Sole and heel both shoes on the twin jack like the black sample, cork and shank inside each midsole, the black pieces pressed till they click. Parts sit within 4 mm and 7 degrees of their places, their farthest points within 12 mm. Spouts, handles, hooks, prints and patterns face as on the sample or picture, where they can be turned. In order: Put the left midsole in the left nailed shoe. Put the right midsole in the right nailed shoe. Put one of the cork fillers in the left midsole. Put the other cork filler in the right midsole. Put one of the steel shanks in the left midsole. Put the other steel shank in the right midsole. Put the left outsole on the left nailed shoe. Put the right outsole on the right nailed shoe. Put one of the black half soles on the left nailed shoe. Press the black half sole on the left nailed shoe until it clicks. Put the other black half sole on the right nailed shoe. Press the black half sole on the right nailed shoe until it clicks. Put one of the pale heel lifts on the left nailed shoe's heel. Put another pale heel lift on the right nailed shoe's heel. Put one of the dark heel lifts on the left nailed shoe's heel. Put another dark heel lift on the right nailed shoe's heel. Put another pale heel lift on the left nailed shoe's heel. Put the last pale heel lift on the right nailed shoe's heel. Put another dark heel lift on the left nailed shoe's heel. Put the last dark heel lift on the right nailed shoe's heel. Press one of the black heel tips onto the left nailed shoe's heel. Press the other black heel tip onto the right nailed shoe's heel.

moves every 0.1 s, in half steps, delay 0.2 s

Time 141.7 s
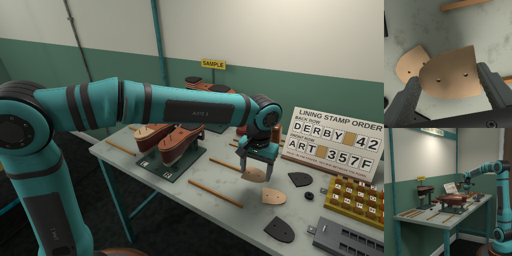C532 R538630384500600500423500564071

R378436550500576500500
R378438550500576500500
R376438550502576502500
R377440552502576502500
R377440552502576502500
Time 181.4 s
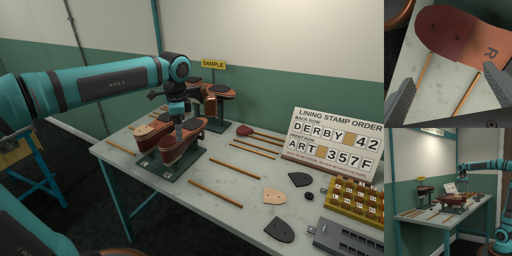C532 R486607410499600500490500600086

R610536442500446498500
R610538442500446498500
R608538442500446498500
R608538442500448498500
R608538442500448498500
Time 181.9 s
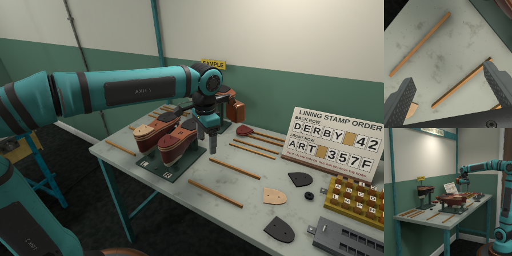C532 R509614399499600500455500589086

R608538442500448498500
R608538442500446498500
R606540442500446498500
R608540442500446498500
R608542442500448498500
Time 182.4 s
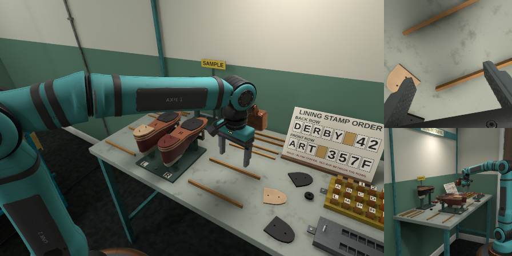C532 R530622388499600500426500568086

R606548440500448500500
R602554443500450500500
R589560451500456500500
R573566460500464498500
R546560474500476498500
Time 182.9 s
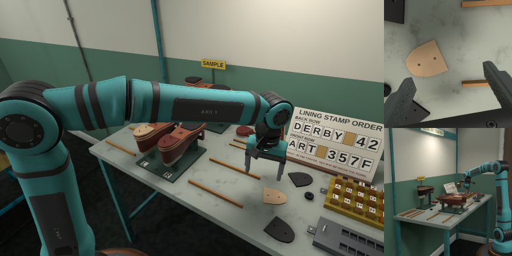C532 R551632378499600500408499538086

R524552484
R507532493
hold
R498504498
hold
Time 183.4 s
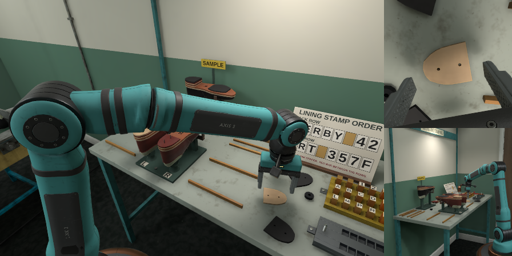C532 R558642375500600500404500528086

hold
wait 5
R500510502
R503526506
R505540507
R505546505
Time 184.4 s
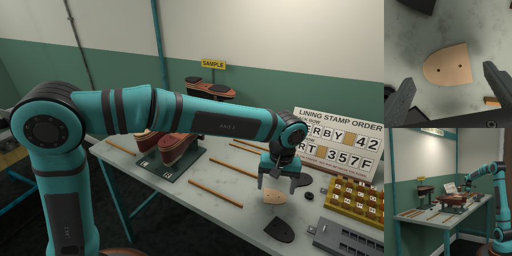C532 R558643375500600500404500529086

R503540504
R500532502
R498520500
hold
hold
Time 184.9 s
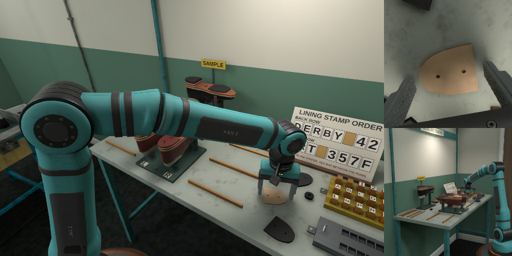C532 R559651376500600500404500529086

hold
R498496500500500500474
hold
hold
R498498498
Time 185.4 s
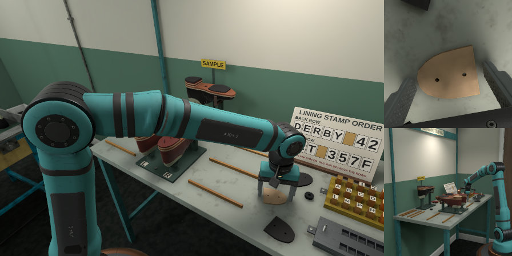C532 R559652376500600500404500529072

hold
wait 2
R496478501
R490456504500504500500
R469428511500518500500
R445414521500532500500
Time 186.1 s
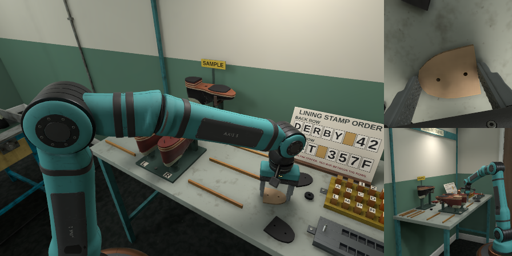C532 R559650376500600500404500529071

R418410534500548500500
R399414541500560498500
R388422547500568500500
R382426549500572500500
R378430550500572500500
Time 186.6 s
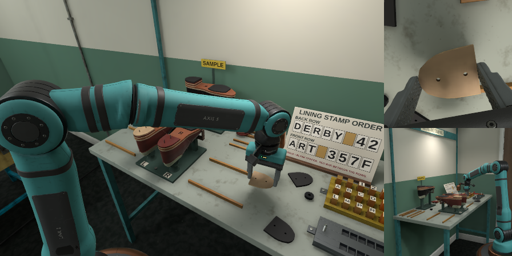C532 R544634382500600500418500557071

R376432550500574500500
R376434550502574500500
R376432550502576500500
R376434550502576502500
R375434551500576502500
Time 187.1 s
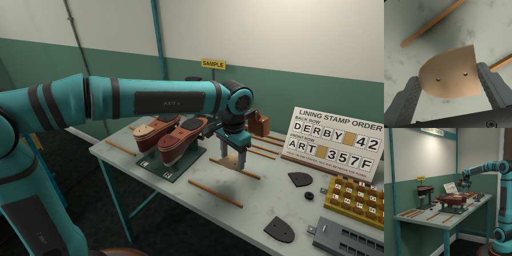C532 R520621392501600500456501590071

R376436550500576502500
R377436552500576502500
R375438553500576500500
R373440553500576500500
R373448553500576500500
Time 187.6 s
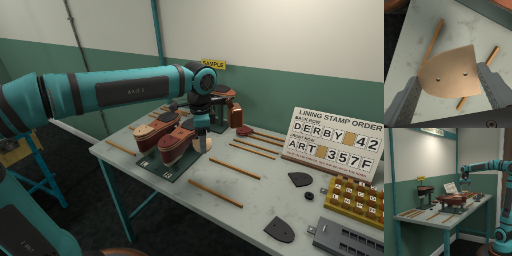C532 R496609402500600500506500600071

R376460550502574502500
R392482544502564502500
R411504537502554502500
R439522524500536502500
R464530514500522502500
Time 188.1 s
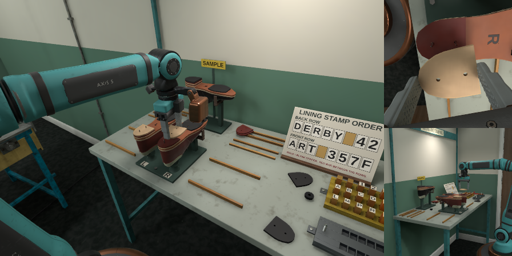C532 R473603411501600500551500586071

R483524507
hold
hold
hold
hold
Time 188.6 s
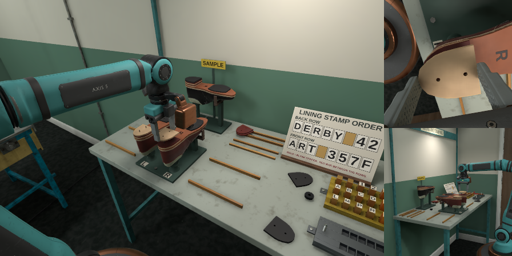C532 R469607413500600500559500581071

hold
hold
R500498498
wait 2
R502500498
R502502498
R502506498
R500508498
R500512498
R498512498
R498514498
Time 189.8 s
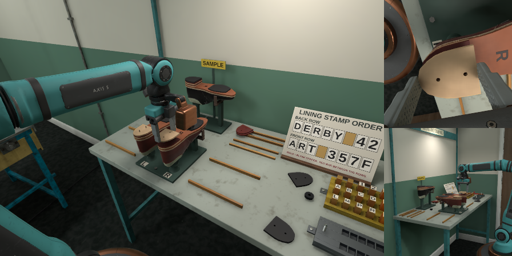C532 R469608413500600500559500581071

R498514498
R497516496
R500520498
R500522498
R500522498
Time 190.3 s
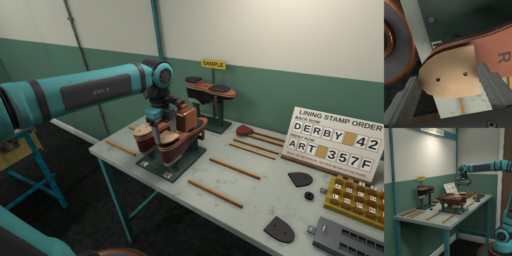C532 R469610413500600500559500581071

hold
hold
hold
hold
R500504498502500500511
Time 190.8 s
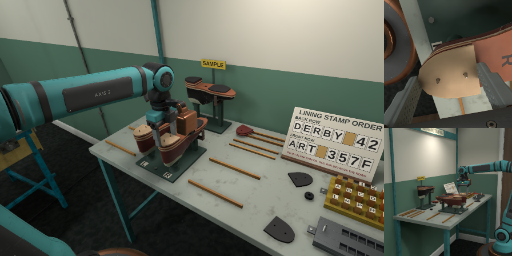C532 R469612413500600500559500581071

R500496498
R500478498
R500454500
R513442508
R532440521502502502504
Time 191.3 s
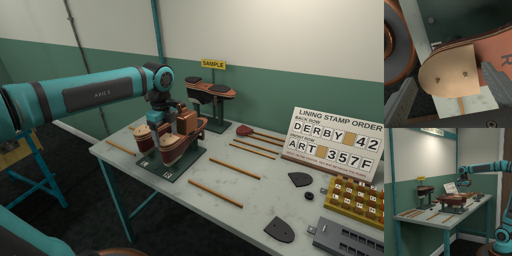C532 R469610413500600501559500581082

R561454539503506506500
R588470555506508509500
R606490566508510509500
R617504572508510511500
R619512574509510509500
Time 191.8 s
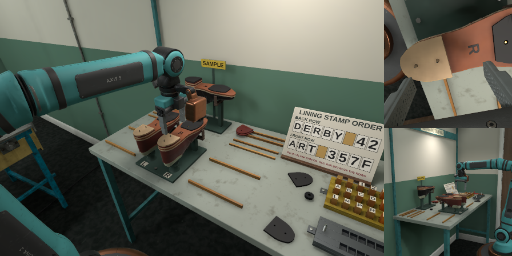C532 R481602421496600503562500578086

R621518574509510509500
R621522574509510509500
R621524574509510509500
R622528575509510509500
R619530574509512509500
